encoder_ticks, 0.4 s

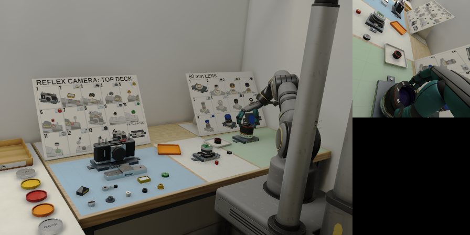R joints 37 59 -12 46 47 85 -106, 517 -278 70, 0 0 -100, 59 80 0, 49, tips 13 9 105, 18 71 106, 3 70 105. Torso joints 473. Base. Camera -488 790 499, 80 -54 -28, -55 -84 6
2475,2718,1912,2571,2586,3012,840,49,13,9,105,18,71,106,3,70,105,473,0,0,2048

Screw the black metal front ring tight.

2404,2520,1870,2923,2665,2680,1025,34,15,36,100,17,51,103,3,60,103,473,0,0,2048
